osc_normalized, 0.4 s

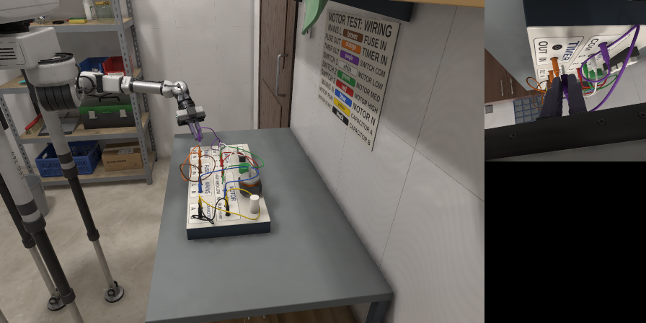R 642 149 108, 29 -73 -62, 93 36 1, 10. Base. Camera 691 -989 636, 10 86 -50, 99 -12 -1

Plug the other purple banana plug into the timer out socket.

[-0.007, -0.005, -0.085, 0.000, 0.000, 0.000, 1.00, 0.000, 0.000, 0.000]
